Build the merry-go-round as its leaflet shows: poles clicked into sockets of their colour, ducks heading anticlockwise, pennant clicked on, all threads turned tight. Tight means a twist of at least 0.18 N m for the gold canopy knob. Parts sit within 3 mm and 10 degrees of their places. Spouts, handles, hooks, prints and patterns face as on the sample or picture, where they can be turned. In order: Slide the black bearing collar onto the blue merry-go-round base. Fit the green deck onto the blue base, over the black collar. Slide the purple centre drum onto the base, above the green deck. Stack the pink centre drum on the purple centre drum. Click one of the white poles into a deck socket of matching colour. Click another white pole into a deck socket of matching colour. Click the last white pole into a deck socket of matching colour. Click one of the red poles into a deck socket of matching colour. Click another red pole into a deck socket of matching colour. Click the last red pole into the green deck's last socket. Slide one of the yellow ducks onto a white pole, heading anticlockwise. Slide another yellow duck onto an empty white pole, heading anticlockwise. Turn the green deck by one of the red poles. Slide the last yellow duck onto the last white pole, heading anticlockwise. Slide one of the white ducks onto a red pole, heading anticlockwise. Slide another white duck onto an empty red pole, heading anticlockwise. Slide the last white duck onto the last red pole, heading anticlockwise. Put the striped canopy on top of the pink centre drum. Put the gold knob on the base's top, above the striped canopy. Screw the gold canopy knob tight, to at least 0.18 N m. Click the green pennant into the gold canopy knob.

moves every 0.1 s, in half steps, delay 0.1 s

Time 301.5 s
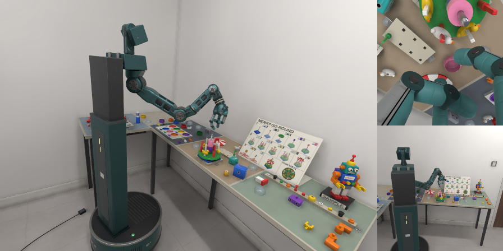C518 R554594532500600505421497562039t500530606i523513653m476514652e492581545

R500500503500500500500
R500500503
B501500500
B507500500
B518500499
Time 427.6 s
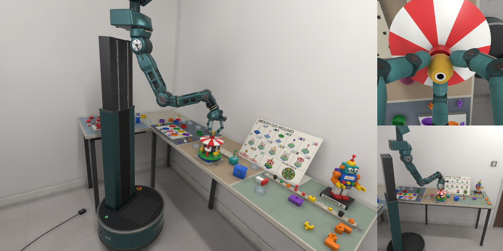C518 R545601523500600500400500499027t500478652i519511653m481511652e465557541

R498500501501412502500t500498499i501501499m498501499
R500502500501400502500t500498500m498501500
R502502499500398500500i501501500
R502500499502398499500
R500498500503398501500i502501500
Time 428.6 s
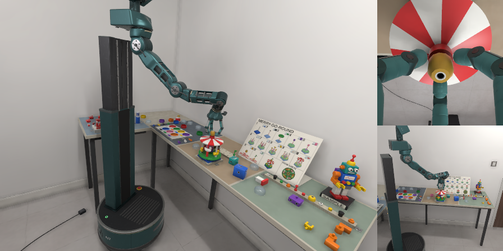C518 R545601523499600500519500402036t500474652i523513653m477513652e486539529

hold
hold
hold
hold
hold
R501502497
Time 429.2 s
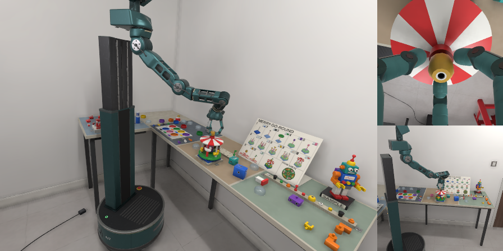C518 R545601524500600500532500405037t500473653i523513653m477513653e489535529

hold
R500502500
hold
R500500500
Rt500503500i497498500m503498500
R500500500500502500500t500506500i495497500m505497500
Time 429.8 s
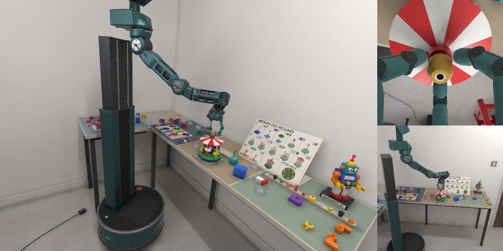C518 R545601523500600500531500405036t500474653i523513653m477513653e489534529

R500500500500506500500
R500500500500508500500t500501499i498499499m501499499
R500500500500510500500t500504498i494497497m506497497
R500500500500522500500t500508496i491495495m510494495
R500498500500540500500t500507498i492495497m508495497
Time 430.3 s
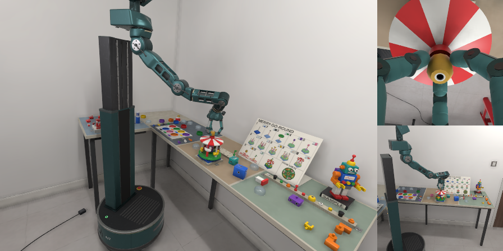C518 R545601523499600500524500403027t500478652i519511652m481511652e489535529

R500498500500566500500t500507497i491495496m509495496
R500500500499586498500t500508497i489494495m511494495
R500500500499596498500
R499498498499600498500t500509497i489494495m512493495
R500500500500600500500
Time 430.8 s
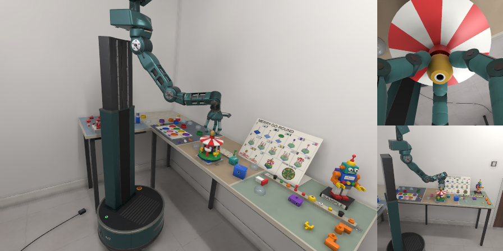C518 R545601523499600499454499411025t500479652i518510652m482510652e478547531

R500500500500598500500t500510496i487493494m513493494
R500500500499598498500t500511495i486492493m515491492
R498500501499598498500t500512494i485491492
R500500500499588498500
R500498500500574500500t500512495
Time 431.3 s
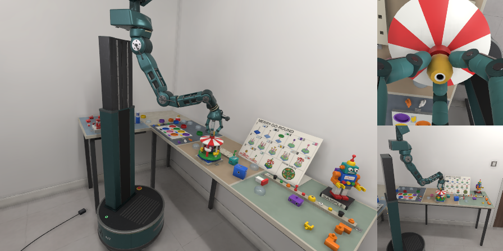C518 R545601523500600500402500483024t500479652i517510652m482510652e467556539

R501498502500544500500t500509496i488493494m513492493
Rt500507497i490494495m511494495
R500498500499502498500
Rt500508497
R502498499500500500500
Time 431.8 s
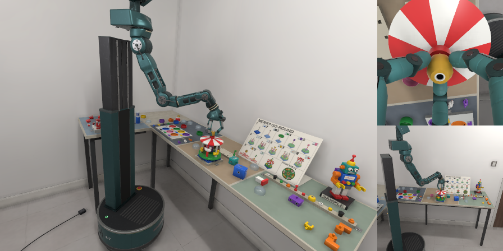C518 R545601523500600500400500510025t500479652i518510652m482510652e465557542

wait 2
R500500500
hold
R500500500500498500500t500504499i495497498m506497498
R500500500500496500500t500499500i499500500m501500500
R500500500500488500500i501500500m499500500
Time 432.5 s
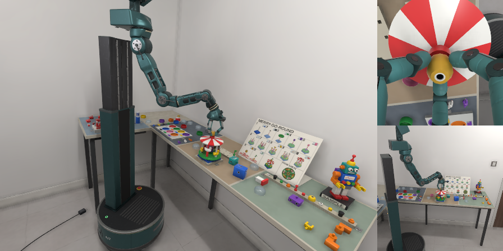C518 R545601523500600500400500509025t500479652i518510652m482511652e465557541

R500500500500474500500t500498500i501501500m499501500
R500500500501452502500t500498500i502501500m498501500
R500500500501424502500t500497500m498501500
R499502498500404500500i502501499
R501500497500398500500t500498500i502501500m498501500
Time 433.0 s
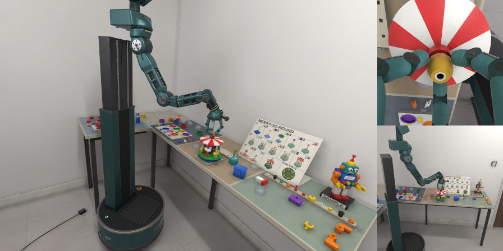C518 R545601523499600500404499472031t500476652i520512652m479512653e467556539

R502500499500398500500i502501500
R502500499502398499500
R502500499503398501500i501501500m499501500
R502498499500398500500
R500498500500404500500
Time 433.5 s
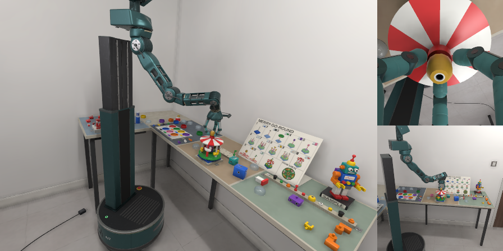C518 R545602523500600500468500405035t500474652i522513652m478513653e479546531

R500500500500414500500
R501498502500438500500
R499498503501472502500
hold
hold
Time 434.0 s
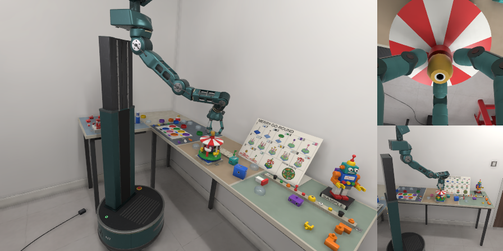C518 R545601524500600500532500405036t500474652i523513652m477513653e490534529

R501502497500504500500t500503500i498499500m503498500
R502502499500506500500t500505500i496498500m505497500
R500500500500508500500t500505500
R500500500499512498500t500504500i496498500m504498500
R500500500499524498500t500502499i498499499m503498499
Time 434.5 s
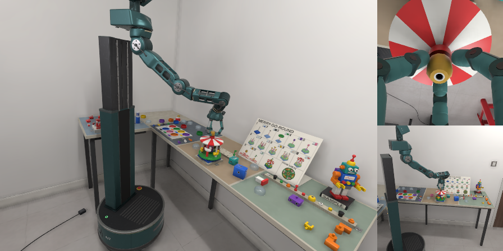C518 R545601523499600500528500404029t500477653i520512652m480511653e489534529

R500500500500538500500t500506497i493496497m508495496
R500500500500564500500t500510495i489493494m513492493
R502500499500586500500t500512495i487492493m515492492
R500500500499596498500i488493494
R500498500499600498500t500508497i492495496m511494495
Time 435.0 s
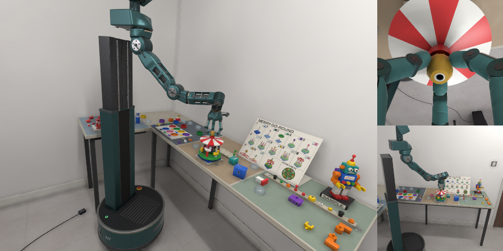C518 R545602523499600500472500404024t500479652i518510651m482510652e478547531

R500500500500600500500i491495495m511493494
R500500500500600500500t500510496i489494495m513492494
R500500500499598498500t500511495i487493494m515491492
R500500500499596498500t500512495
R500498500500588500500i487492493
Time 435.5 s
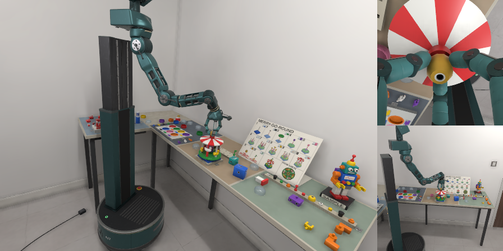C518 R545602523500600500410500457024t500479652i518510651m482510652e468555537

R501498502500574500500m515491492
R501498502499544498500t500510496i489494495m513492494
R500498500500516500500t500508497i492495496m510494495
hold
Rm511493495
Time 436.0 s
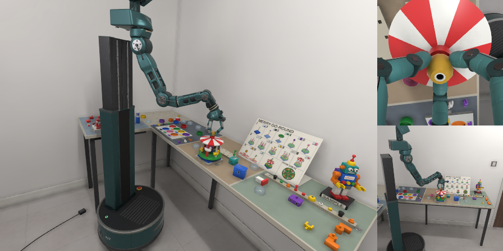C518 R545601523500600500401500510025t500479652i518510652m482510652e465557541

Rm511493495
hold
R498498501
hold
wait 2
R500498500500498500500t500504498i496497498m505497497
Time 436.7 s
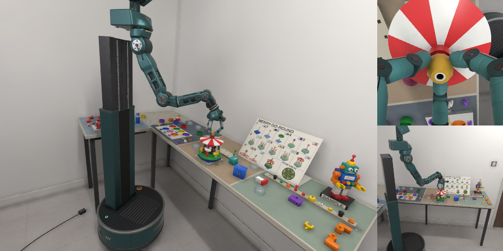C518 R545601523500600500400500510025t500479652i518510652m482510652e465557541

R500498500500492500500t500501500i499500500m501500500
R500498500500480500500t500499500i501500500m499500500
R500498500500464500500t500498500i501501500m499501500
R498500501500438500500t500498500i502501500m498501500
R498500501500412500500t500497500i502501500m498501500
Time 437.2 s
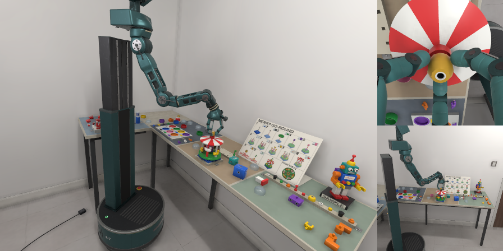C518 R545601523500600500401500488029t500477652i520512652m480511653e466557540

R500500500501400502500i502501500m498501500
R501500497500398500500
R501500497500398500500t500499500m498501500
R502500499500398500500t500499500i501501500
R502500499503398501500t500499500
